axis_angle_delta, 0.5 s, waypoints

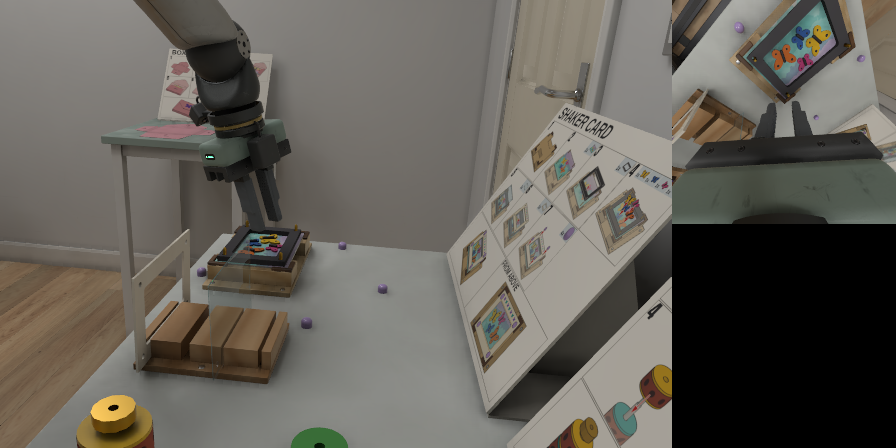R 585 -340 105, 10 -24 -96, 82 -53 22, 22. Base. Camera -117 -504 342, 94 9 -32, 11 -99 5

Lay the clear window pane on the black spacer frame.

position: -10.1 -0.3 4.2; rotation: 0.34 -0.32 -0.89 33.9; gripper: 2.6
base: 0.0 0.0 0.0
